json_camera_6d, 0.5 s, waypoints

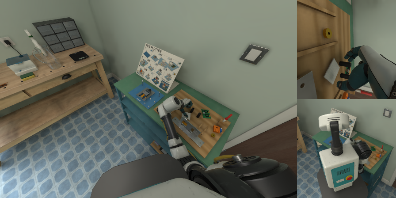R 274 84 717, 61 66 43, 35 -71 61, 67, tips 15 6 124, 24 88 125, 6 87 125, -10 41 66, -22 39 60. Base. Head -15 48. Camera 655, 1 -65 -76
{"arm": {"position": [0.274, 0.084, 0.717], "rotation": [-0.708, 0.225, 0.670, 0.349, -0.713, 0.608], "gripper": 0.067, "thumb": [0.015, 0.006, 0.124], "index": [0.024, 0.088, 0.125], "middle": [0.006, 0.087, 0.125], "ring": [-0.010, 0.041, 0.066], "little": [-0.022, 0.039, 0.060]}, "base": [0.000, 0.000, 0.000], "head": [-0.260, 0.837]}

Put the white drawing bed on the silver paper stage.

{"arm": {"position": [0.274, 0.100, 0.735], "rotation": [-0.708, 0.224, 0.670, 0.349, -0.714, 0.607], "gripper": 0.067, "thumb": [0.015, 0.006, 0.124], "index": [0.024, 0.088, 0.125], "middle": [0.006, 0.088, 0.125], "ring": [-0.010, 0.041, 0.066], "little": [-0.021, 0.039, 0.060]}, "base": [0.000, 0.000, 0.000], "head": [-0.256, 0.838]}
